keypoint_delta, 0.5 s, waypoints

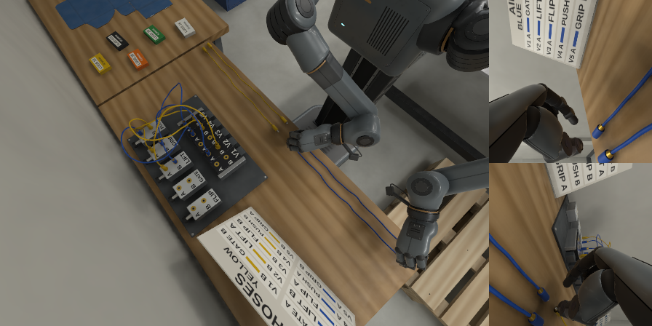R 138 700 336, -44 72 54, -87 -18 -46, 10, tips 17 28 124, 25 65 125, 6 44 75, -13 40 67. L 435 700 -42, 41 71 -57, 66 20 73, 11, tips 16 -27 124, 25 -65 125, 6 -44 75, -13 -40 67. Base. Camera 754, -4 94 34, 100 5 0

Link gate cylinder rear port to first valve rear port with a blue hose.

R505542495492490508493489507t501500500i500500501m500500500r500500500 L493544506506488489512490496t500500500i500501500m500500500r500500500 B500500500
